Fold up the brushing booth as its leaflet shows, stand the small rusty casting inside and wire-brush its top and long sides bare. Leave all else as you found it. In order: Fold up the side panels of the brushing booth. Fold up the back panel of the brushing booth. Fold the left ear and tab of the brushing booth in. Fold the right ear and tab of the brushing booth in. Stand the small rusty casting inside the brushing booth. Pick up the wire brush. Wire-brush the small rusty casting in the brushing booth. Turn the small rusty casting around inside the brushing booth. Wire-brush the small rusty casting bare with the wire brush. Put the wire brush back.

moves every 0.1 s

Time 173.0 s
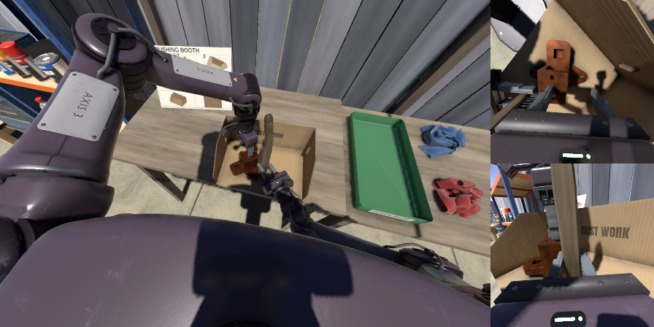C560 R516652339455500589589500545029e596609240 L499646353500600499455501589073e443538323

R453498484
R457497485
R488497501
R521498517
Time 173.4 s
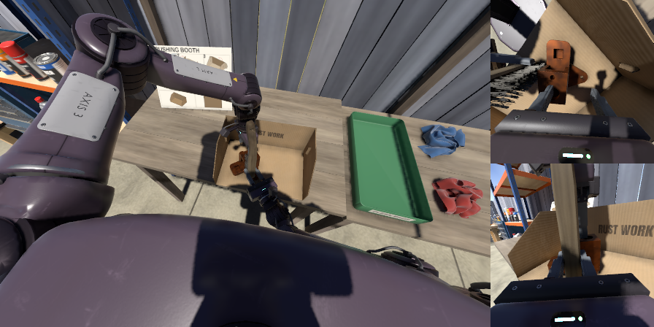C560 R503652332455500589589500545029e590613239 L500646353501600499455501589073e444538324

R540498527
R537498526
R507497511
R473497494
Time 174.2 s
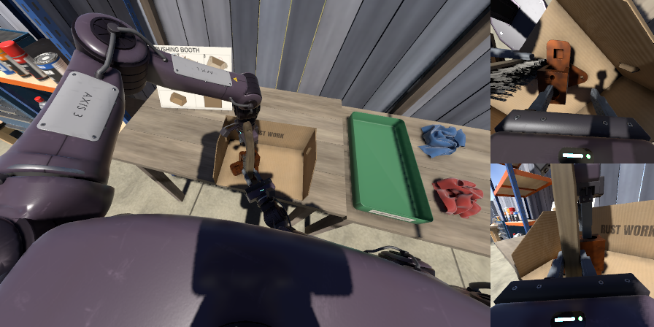C560 R499651330456500590590500544029e588614239 L500646353500600499455501589073e443538323

R472503490
R482506494
R495505500
R506501506
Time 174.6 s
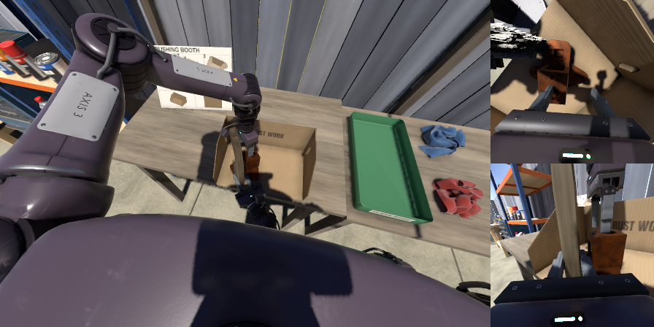C560 R491654326455500589589500545029e582617238 L500647353501600499455501589073e443538323

R513500509
R512499509
R503499505
R497499502
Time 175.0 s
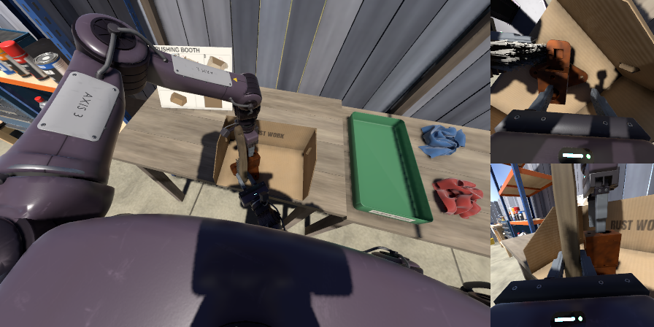C560 R494654328454500589589502546029e585616239 L500647353501600499455501589073e443538323

R491499499
R488499497
R495498500
R505498505
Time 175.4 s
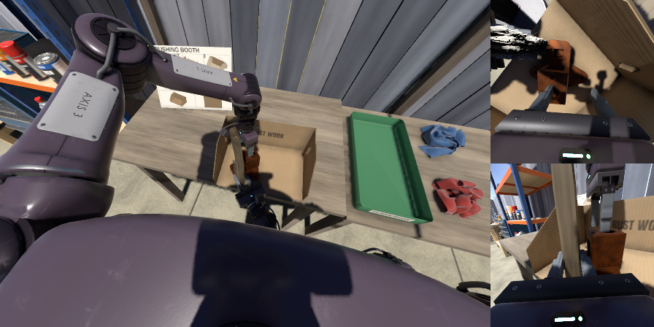C560 R492654326456501590590500544029e582617238 L500647353501600499455501589073e443538323

R512498509
R513498509
R503498504
R492499499
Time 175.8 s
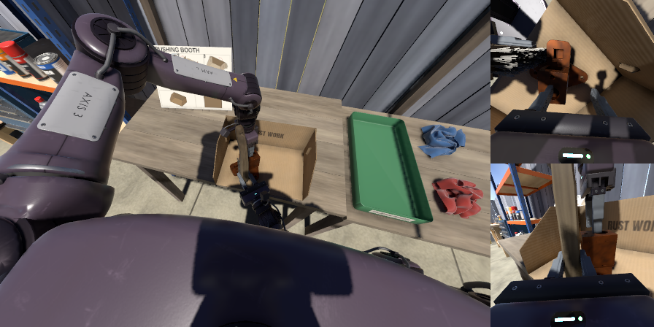C560 R495654328455501589589501545029e584616239 L500647353501600499455501589073e443538323

R485499495
R486498495
R496498500
R506499506
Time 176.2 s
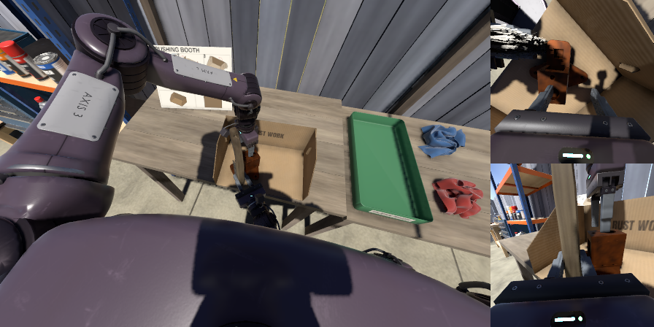C560 R491654326456501590590500544029e582617238 L500647353501600499455501589073e443538323

R512499509
R513498509
R503498504
R494498498
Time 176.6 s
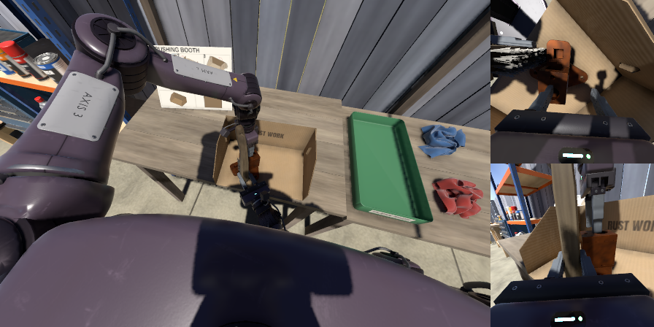C560 R495654328455501590590500545029e584616238 L500647353500600499455501589073e443538323

R498494491
R510491485
R523490480
R531488478
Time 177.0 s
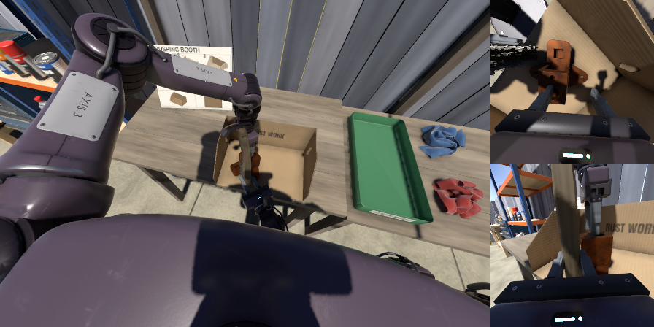C560 R499651322455500589589500545029e590614234 L500647353501600499455502589073e444538323

R538487478
R542487479
R541488481
R535490484
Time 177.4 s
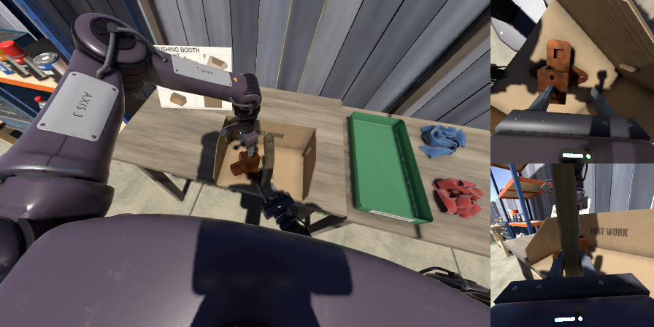C560 R515646314455500589589500545029e605603227 L500647353501600499455501589073e443538323

R520494491
hold
hold
hold
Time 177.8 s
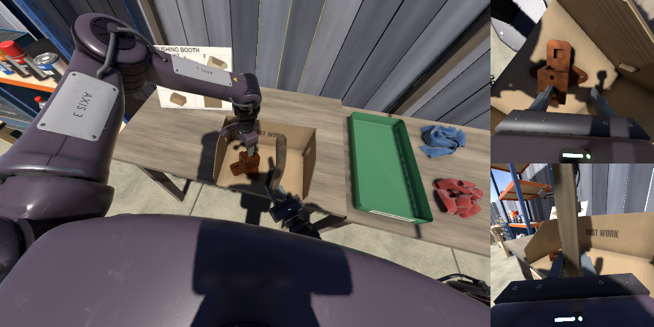C560 R522644311455500589589500545029e608600225 L500647353501600499455501589073e443538323

L500503496501499501511
L500497496501497501500
L500493496501486501500
L499491497501472501500
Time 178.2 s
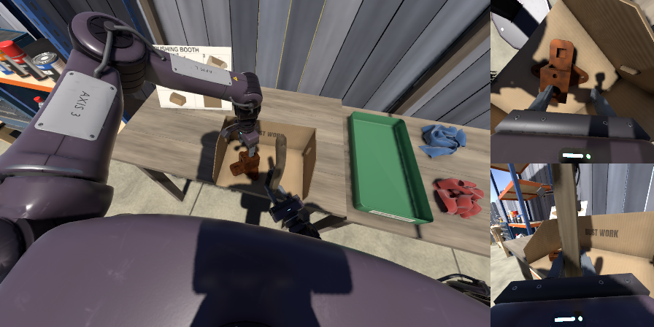C560 R522644310455500589589501545029e608600225 L500645351500600499446501584076e442537322

L499495496501461500500
L499497497501455500500
L500498497500454500500
L500499498500453500500
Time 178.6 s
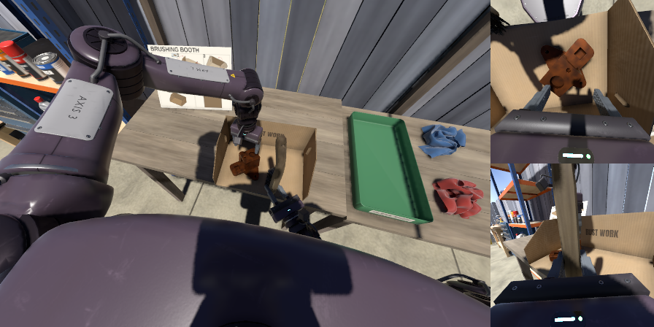C560 R522644310455500589589500545029e608600225 L500643351500600500406500534084e439542323

L500499497500453500500e500510500
Re500500504 L500498497500453500500
L501498496500454499500
R499499499 L500500494499454498500
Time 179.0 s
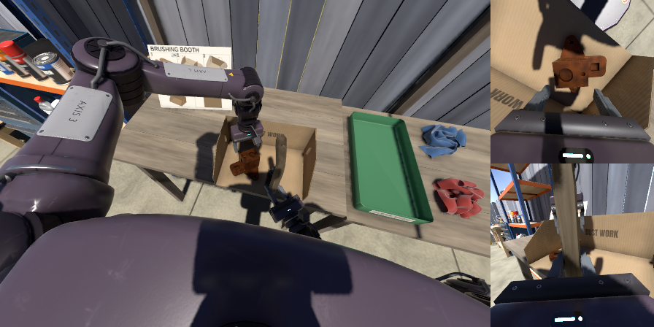C560 R522644310455500589589500545029e608600225 L500643350501600500407501463084e436546323

L500502491498453496500
L500501491498453495500
L500501491498454495500
L501501491498454495500
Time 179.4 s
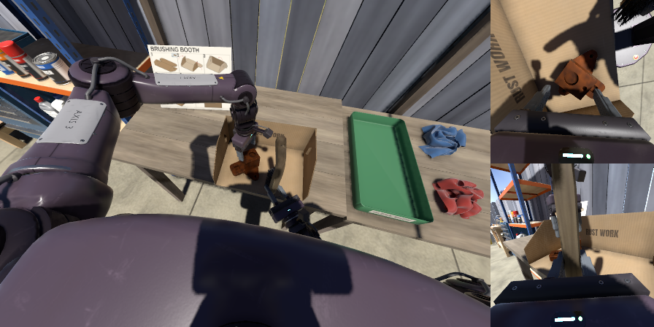C560 R522644310455500589589500545029e608600225 L501643347507600500447503415084e429553322

L501501491498454494500
L500501491498454494500e485512495
L500503492498457495500e489509496
L500508493499463496500
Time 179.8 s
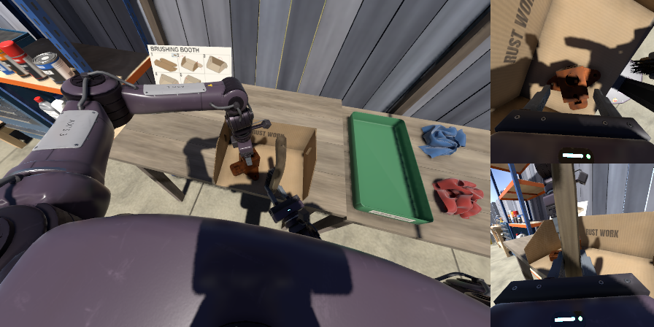C560 R522644310455500589589500545029e609600226 L501644343515599505523501403084e423558320

L500517496499477497500
L499524498
L499523499500498500500
L500516499500499500460
